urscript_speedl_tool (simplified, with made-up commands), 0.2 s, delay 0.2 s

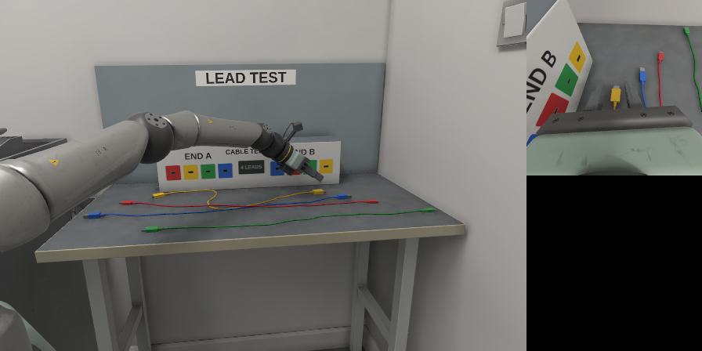R 157 273 985, 76 59 26, 32 0 -95, 37. Camera 334, 0 27 96, 100 2 0

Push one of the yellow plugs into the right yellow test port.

speedl(in_tool([-0.003, 0.001, 0.001, 0.00, 0.00, 0.00]), a=5)
rq_move(170)
